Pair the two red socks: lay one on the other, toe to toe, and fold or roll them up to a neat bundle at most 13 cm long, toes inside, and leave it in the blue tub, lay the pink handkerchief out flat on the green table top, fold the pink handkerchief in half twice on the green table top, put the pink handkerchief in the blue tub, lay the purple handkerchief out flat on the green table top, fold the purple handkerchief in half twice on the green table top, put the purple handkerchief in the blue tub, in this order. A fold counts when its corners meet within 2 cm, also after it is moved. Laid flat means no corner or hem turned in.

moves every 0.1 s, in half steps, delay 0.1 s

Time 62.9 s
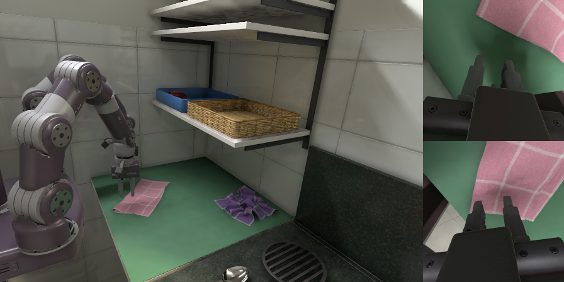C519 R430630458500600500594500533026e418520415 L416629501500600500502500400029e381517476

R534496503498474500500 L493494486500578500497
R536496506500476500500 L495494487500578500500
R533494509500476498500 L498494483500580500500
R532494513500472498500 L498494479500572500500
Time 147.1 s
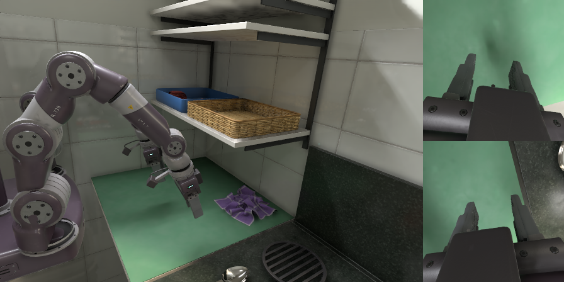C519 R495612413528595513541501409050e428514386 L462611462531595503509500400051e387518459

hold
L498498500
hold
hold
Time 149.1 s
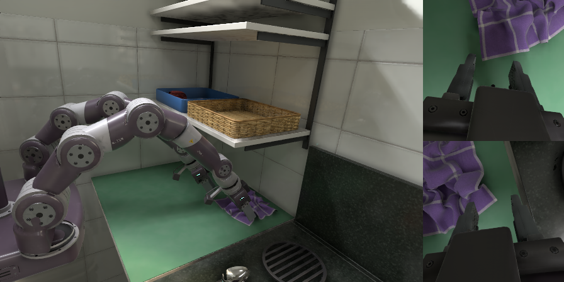C519 R540629438548585522541500409050e461539403 L511628472555583505509500400051e420546464

R505508513500498500500 L515508505
R513520532500496500461 L541520511500498500460
R518530539498496500500 L552530516500498502479
R515532532498496500500 L544532514498498508500
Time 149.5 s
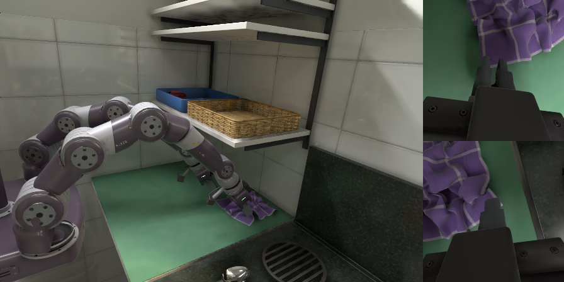C519 R543633444548585522543500410000e464544406 L519632474554584506510500401000e425554465

R508528518500498502500 L525530508499500514500
R501524506499498504500 L508528502498500518500
R498522502 L498524500498500516500
R498516502500500502500 L496516499
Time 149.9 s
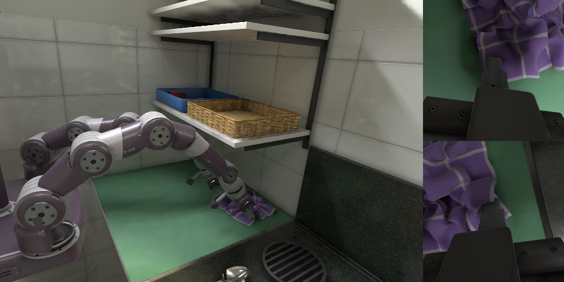C519 R544639446545586522544500410000e467549408 L522639475544590505510500401000e431566466

R496512501 L498512500
R498510500 L496516499
R487512493498500502500 L485518495500500502500
R471512481497500505500 L466520486499502506500
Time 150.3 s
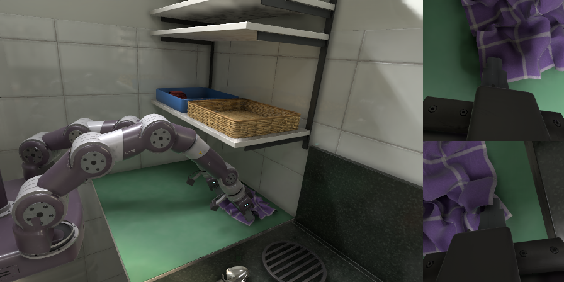C519 R544640446546586522544499410000e467550408 L522639475544589505511500401000e431567466

R452514467495502511500 L444520477499504514500
R438514456492504519500 L425520471497504522500
R429516451488504524500 L417522467498504526500
R427516449488504526500 L415522467497504530500
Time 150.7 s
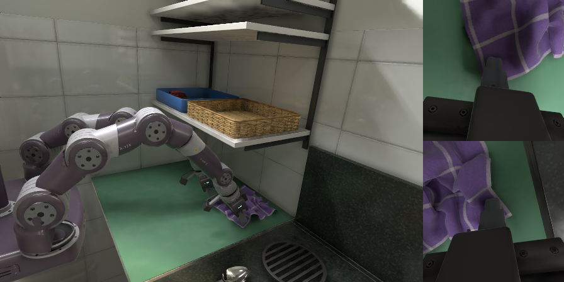C519 R534641439538591518542500409000e464544405 L511639470536593503508500400000e427557463

R425516449488504528500 L411520466497506532500
R426516447487504530500 L409520465497506532500
R424516446488504528500 L409520465498506528500
R421516448488504524500 L411518466499506524500
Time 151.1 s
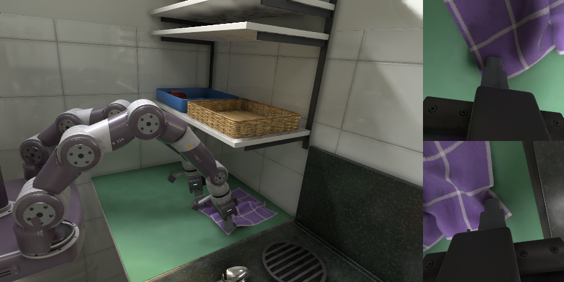C519 R521641429524597511540500408000e461538402 L496640464520598501504501400000e424550461

R421516448488504524500 L411518466499506522500
R421516448490504525500 L413518468498506520500
R423516448491506523500 L413518468498508518500
R421516448491506523500 L411516468500508518500
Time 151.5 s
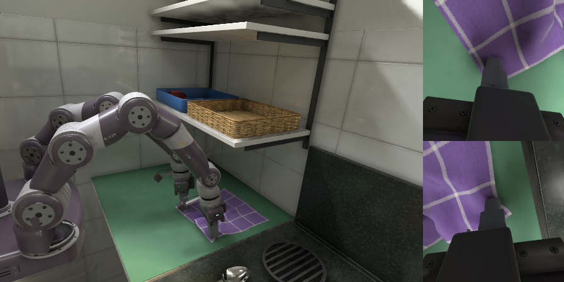C519 R507642420511599505537500407000e457534398 L481640457509600500499500400000e418544457

R421516448491506521500 L411516468500506518500
R421516448492506517500 L413516466499508514500
R423514448495508511500 L415514467498510510500
R423514448496508507500 L415514469499510506500
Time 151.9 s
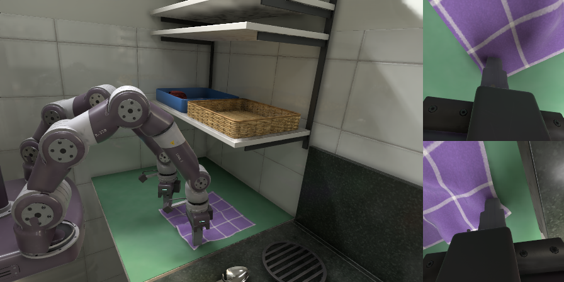C519 R494642410503600501533500406000e452529394 L465641451502600500493500400000e412537454

R423514448497508505500 L415514469499510506500
R423514450497508505500 L415514469499510506500
R423514450499508504500 L417514469499510504500
R423514450499508504500 L417512467501510504500
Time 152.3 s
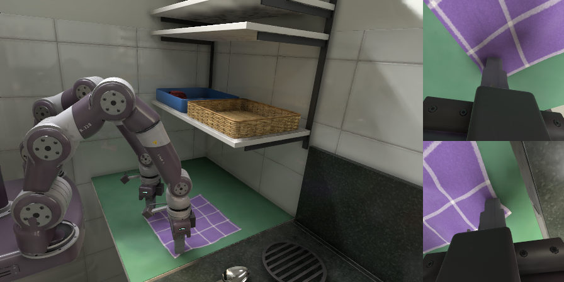C519 R482642401502600501527500404000e446525390 L451641445502600500486500401000e405531451

R437502459497508505500 L432500475
R464480478497504505510 L462480487499504504510
R497466497498484502507 L495464503498508502507
R516464512498458502509 L515464516498518502509
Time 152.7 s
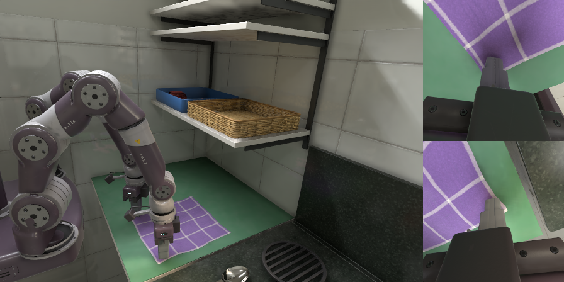C519 R474638395501600500528500404004e440521387 L443637442500600500481500402005e399527450

R525472518498438502500 L524474520500526502500
R529478519500428502504 L528480521500530500504
R531480519500426500500 L528482523500530500500
R531482519500424500505 L530482523500530500505
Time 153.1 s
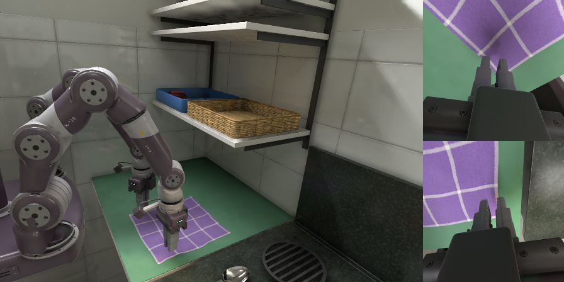C519 R480633399500600500571500429012e440520388 L449632446500600500461500408012e400527452

R530482521500424500500 L530484523500532500500
R530486521500424500504 L528486523500532500504
R533488520500424500500 L528488523500532498500
R531490519500424500505 L528490523500532498505
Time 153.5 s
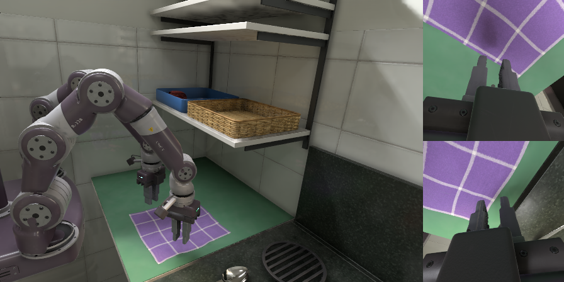C519 R488630404500600500598500478021e443522390 L456629451499600500440500420021e403528455

R529490519500424498500 L530492523500530500500
R530492521500424498504 L528494523500530500504
R530494521498424500500 L528494523500532500500
R530494521498426500500 L530494523500532498500
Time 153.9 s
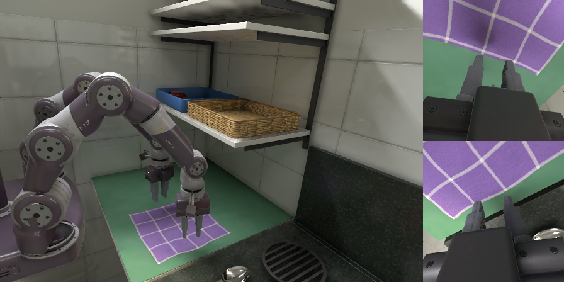C519 R494629408500600500594500533030e447524392 L462628456499600500423499436030e406530457

R521494515500444500500 L523496517500524498500
R509496506500474498500
R500498500500494498500 L498498502
hold
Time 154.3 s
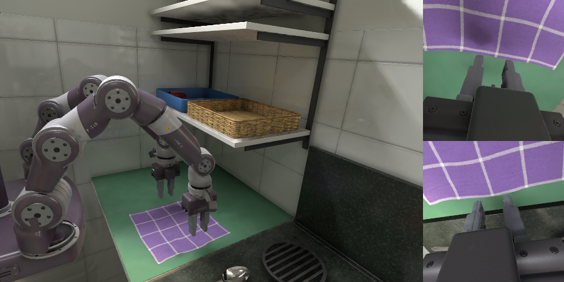C519 R498629410500600500583500556030e448525393 L465627458500600500417500444030e408532458

hold
hold
R498500502
R497500503
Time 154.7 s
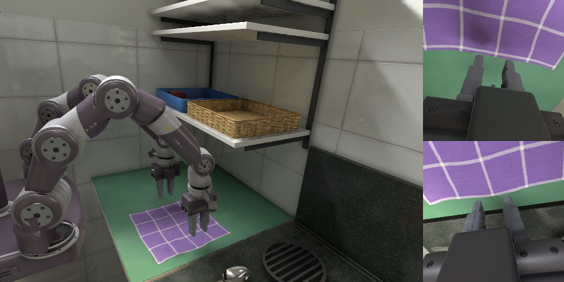C519 R498629410500600500583500556030e449525393 L465627458500600500417500444030e408532458

L496500501
hold
hold
R495504503500500500512 L498504498500500500512
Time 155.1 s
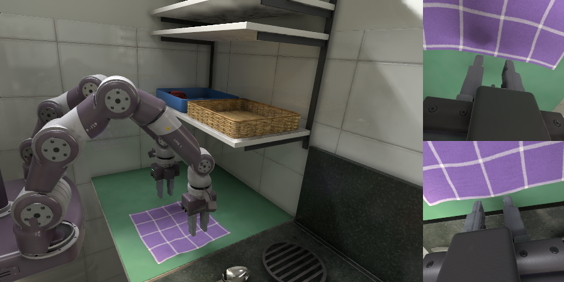C519 R498629410500600500583500556030e449525393 L465628458500600500417500444030e408532458

R490532510 L502532490
R485560519500498502512 L505560485500498500500
R490562516 L505562487
R494546509 L502546492
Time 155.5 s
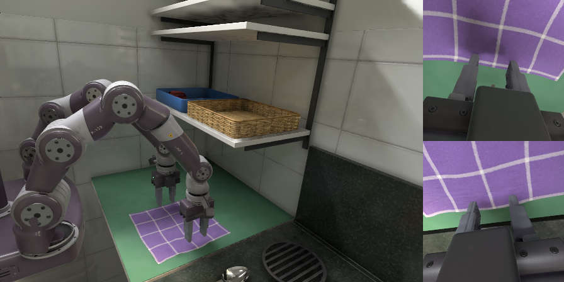C519 R496639413499600499583501556044e453530396 L467638456499600500418500443042e413537457

R495526503500500500500 L497528497
R494516501 L496516499498500500503
hold
hold
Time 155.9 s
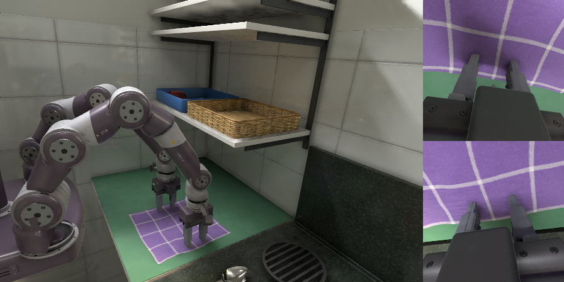C519 R496642413500600500583500556044e455532397 L466641455500600500418500443045e414539457

L498508502500500502497
hold
hold
hold
R496510501 L496510501
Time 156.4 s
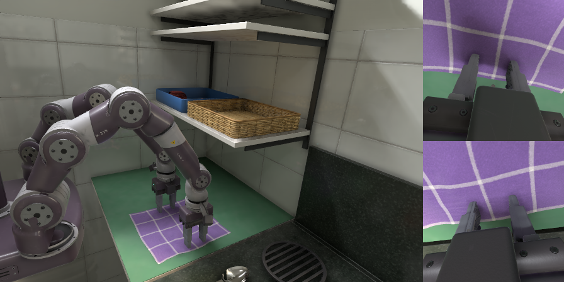C519 R496642413500600500583500556044e454532397 L467641455500600500418500443043e414539457

R496510501500500500490 L496510501500500502490
L496510501500500502490
R496508501500500502490 L496510499500500502490
R500510502500500502490 L496510501500500502490
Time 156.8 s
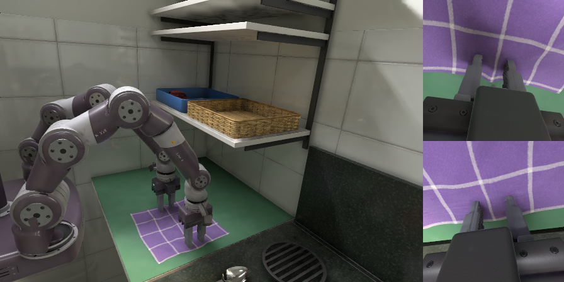C519 R495642413500600500583500556035e454532397 L467641455500600500418501443026e414539457

R500510502500500500490 L496510501500500502490
R498510500500500500490
R496508499500500502490 L496510501500500502491
R498510500500500502491
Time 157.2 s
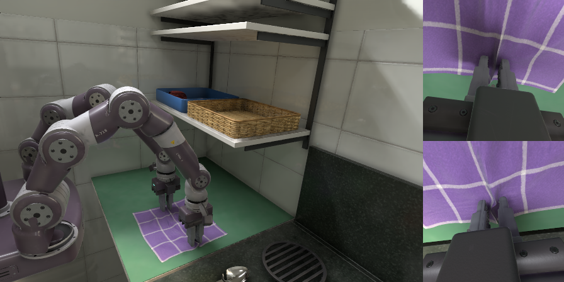C519 R495642414500600500583500556017e454532397 L467641455500600500418501443008e414539457

R498510500500500500492
R496510499500500500495
R498508500
R498506500 L496508501
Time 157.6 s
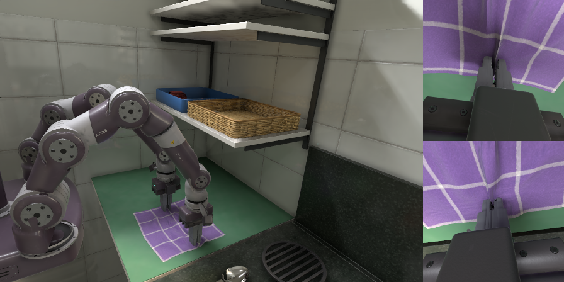C519 R495642414500600500583500556002e454532397 L467641455500600500418500443008e414539457

R498504500 L496506501
R498502500 L496504501500500502495
R498500500 L496500499
R498488500 L496488499
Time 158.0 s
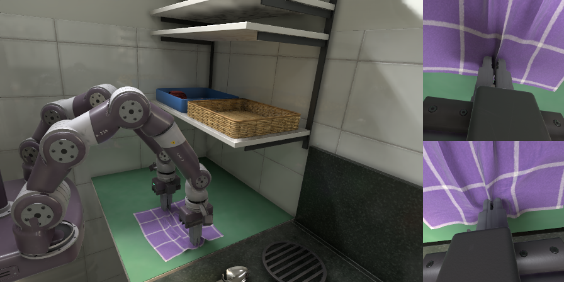C519 R496642414500600500583500556002e454531397 L467641455500600500418500443002e414539457

R498478500 L498478500
R496480499 L498480502
hold
hold
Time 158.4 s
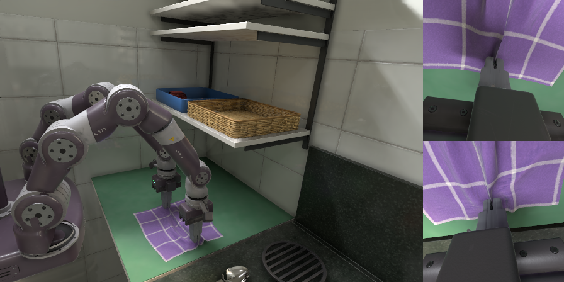C519 R495639413500600500583500556002e453530396 L466638455499600500418500443002e413537457

L498500500
hold
hold
L496498499
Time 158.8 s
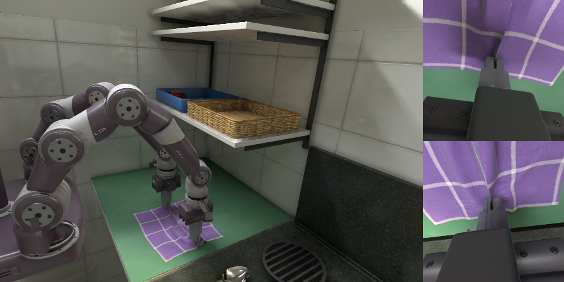C519 R495639413500600500583500556002e453530396 L467638455499600500418500443002e413537457

hold
hold
hold
R497458514510496484500 L490460510512496484500
R496418526521492470500 L481420520521492470500
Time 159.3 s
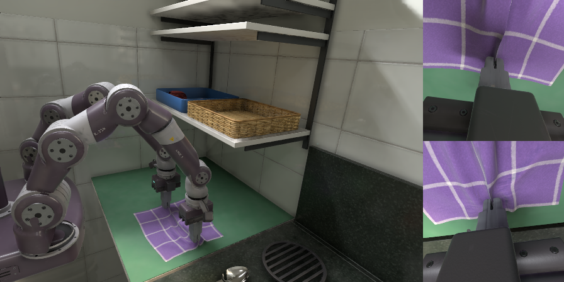C519 R495639414500600500582499557002e450527395 L466637455500600501418501443002e410534456

R493398533527490463500 L472400523527492463500
R495404540527488463500 L473404521528490465500
R504422556525474473500 L471422520526474473500
R509438570523458480500 L465438519523458480500
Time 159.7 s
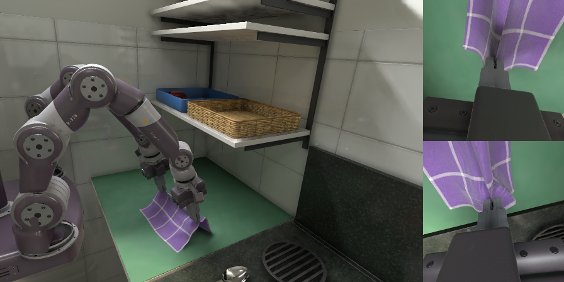C519 R495619421526595520573468560002e433517390 L461617460525595520427532440002e391521453

R512450583520448484500 L457448517520448484500
R509456588520446486500 L453454516520446486500
R503466589519450488500 L454466521521452488500
R495478585519458490500 L460478524520460492500
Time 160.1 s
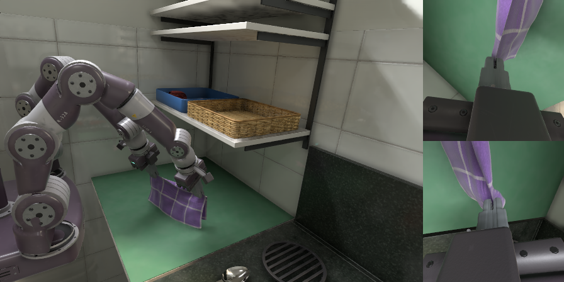C519 R497609438524587542544451576002e432518391 L452607463524587542457549424002e383518451

R493490578518466494500 L466490525518468494500
R493498570515472495500 L472496525515472495500e514490491
R490510547509480498500e499554506 L475510511507478497500e525484489
R486532509496486501500 L477534485493486503500e525494489
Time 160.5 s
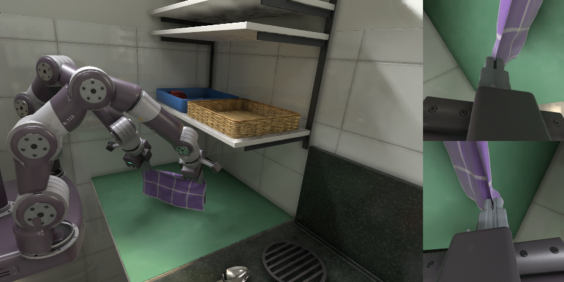C519 R496607454517581556523442578002e434525393 L446606468517581557477559423002e385516449

R483552474481494504500 L478554462480494506500e521506490
R482564451472498508500e509504506 L479564448472498508500e520508494
R483568439465500509500 L480566440463500508500
R484568433463500508500 L480566434461500510500
